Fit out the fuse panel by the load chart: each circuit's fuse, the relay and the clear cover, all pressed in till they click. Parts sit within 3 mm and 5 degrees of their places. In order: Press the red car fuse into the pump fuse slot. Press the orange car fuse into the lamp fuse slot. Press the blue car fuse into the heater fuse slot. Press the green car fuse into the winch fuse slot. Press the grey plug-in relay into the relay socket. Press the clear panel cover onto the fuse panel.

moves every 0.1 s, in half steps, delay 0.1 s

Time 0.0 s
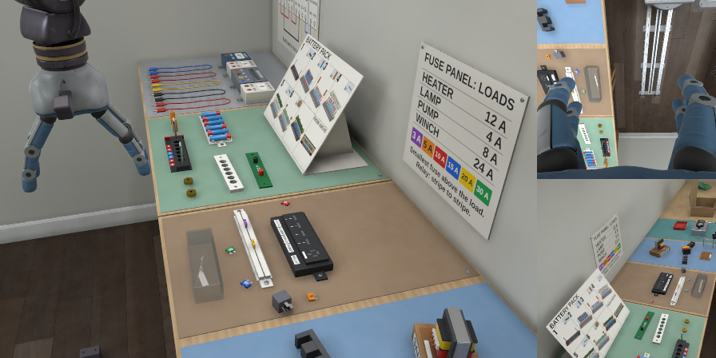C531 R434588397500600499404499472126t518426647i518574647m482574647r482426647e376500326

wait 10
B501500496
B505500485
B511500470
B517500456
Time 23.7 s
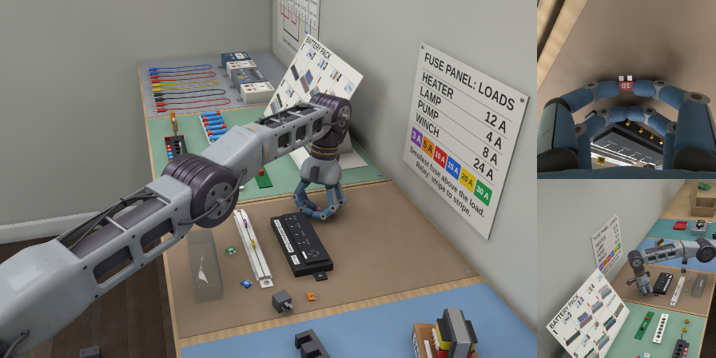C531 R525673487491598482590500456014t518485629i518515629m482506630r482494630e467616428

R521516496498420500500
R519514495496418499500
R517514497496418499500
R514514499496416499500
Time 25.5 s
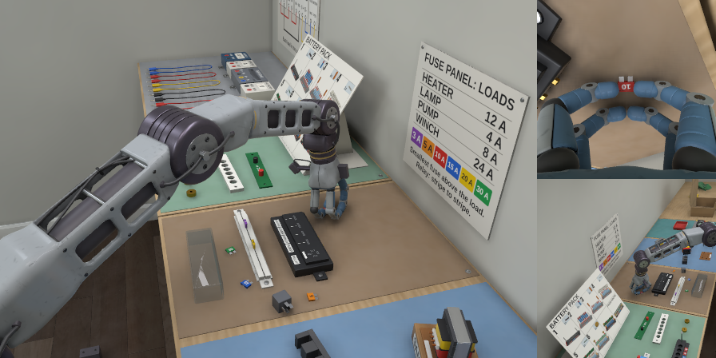C531 R535674488518598492543499590016t518484627i518516627m482509630r482491630e462592424

R498510500t500492503i500508503
Rt500493503
Ri500507504
Rt500495504i500507504
hold
Rt500496504i500507504
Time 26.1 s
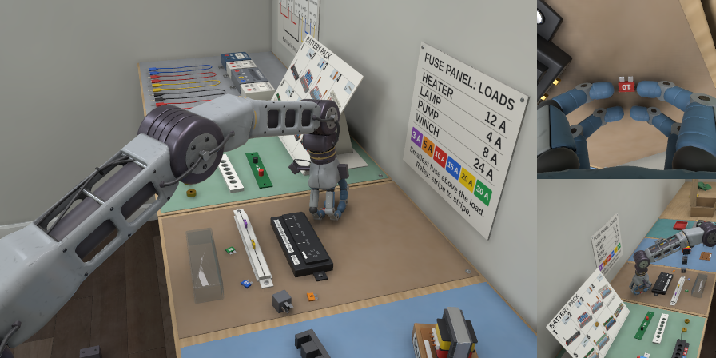C531 R535674488518598492543499590025t518479627i518520628m482512630r482488630e462592424

Rt500496504
Ri500506504
Rt500496504
Ri500506504
R500512500
R500504500498498498500i500505504
R502494500497498495500t500497504
R504482499495498491500i500504504
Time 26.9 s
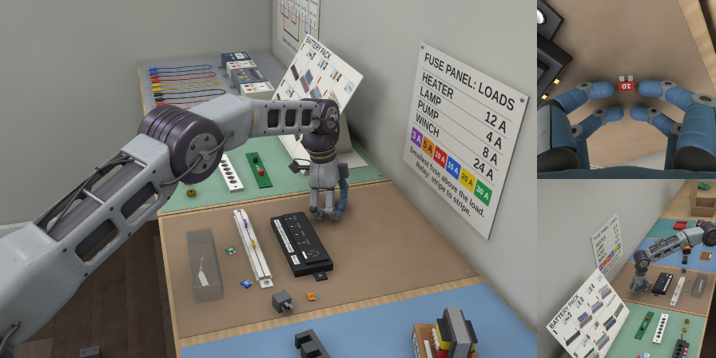C531 R535673488518598492543499590027t518478629i518522629m482512630r482488630e462591424

R506476499494496489500
R506480499494496489500t500502499i500497499m500502500r500498500
R504494501495498493500t500504498i500495498m500506500r500494500
R502500500499498496500t500505498i500494497m500507500r500494500
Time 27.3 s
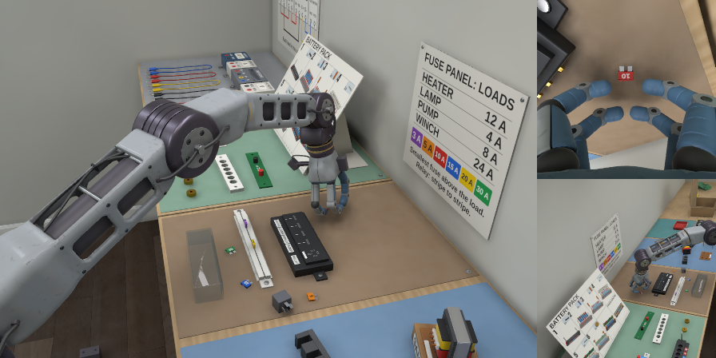C531 R536669488525596489541500591033t518476632i518526633m482512630r482488630e460589425

Rt500504499m500505500r500495500
Ri500497499
Ri500498500
hold
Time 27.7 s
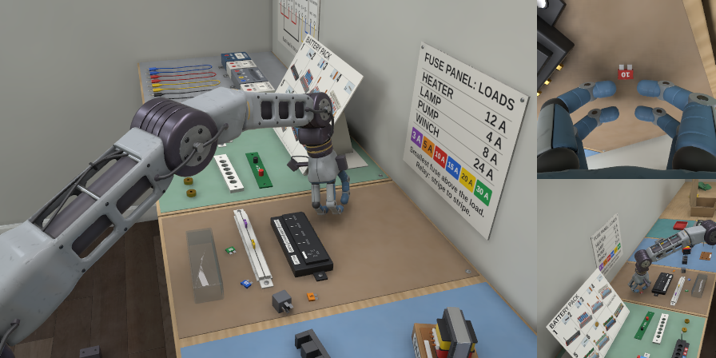C531 R536669488527596489540500592021t518481630i518519630m482518631r482482630e459588425

hold
R498506500
R498514500500498500500
R498516500500496500500
R498516498t500502500i500499500m500498500r500502500
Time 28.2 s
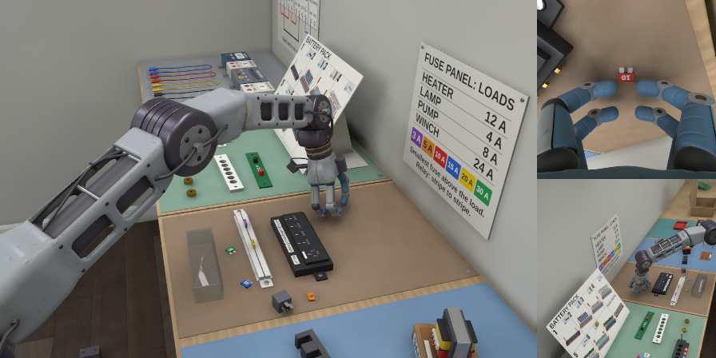C531 R536671488527596489539500592021t518482630i518519630m482518631r482482630e459588425

R498512498t500505500i500495500m500495500r500505500
hold
Rm500495500r500505500
R500506500t500498500i500501500m500495500r500505500
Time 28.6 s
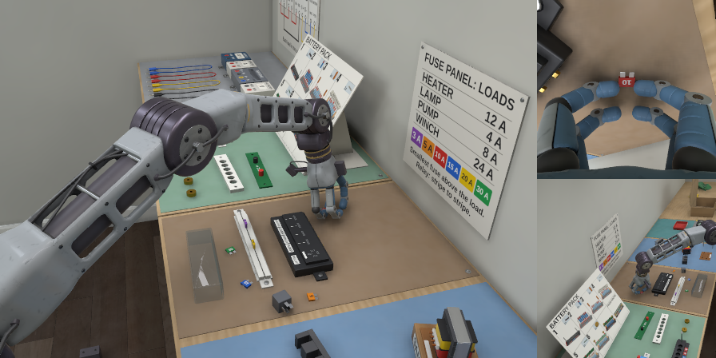C531 R536672488527596489538499592015t518485630i518516630m482514631r482486630e459588425

R500506500i500501500m500495500r500505500
Rm500495500r500505500
Rt500498501m500495500r500505500
Rm500495500r500505500
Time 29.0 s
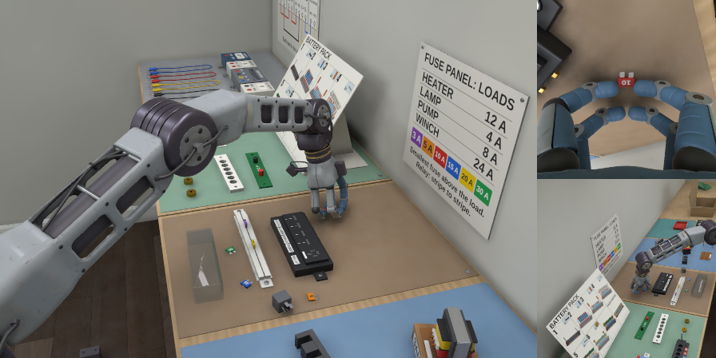C531 R536673488527596489538499592016t518484629i518516630m482509631r482491631e459588425

R500502500t500501501i500499500m500499499r500501499
R500500500t500503500i500496499m500497497r500503497
R500494500m500496497r500503497
R500486500t500504499i500495498m500495497r500505497
R500482500t500504499
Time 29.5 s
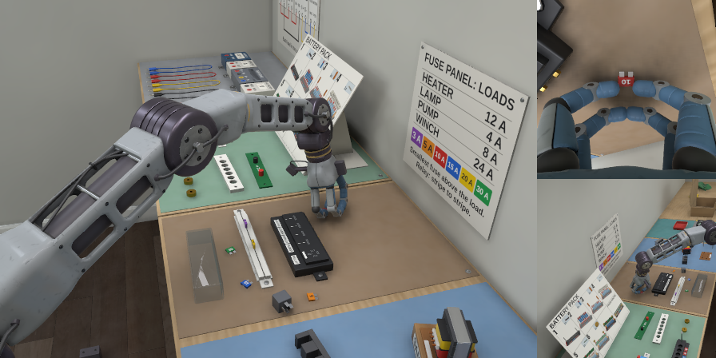C531 R536672488527596489538500592014t518485630i518515630m482506630r482493629e459588425

R500482500t500503499i500497499m500497499r500503499
R500488500
hold
Ri500497499
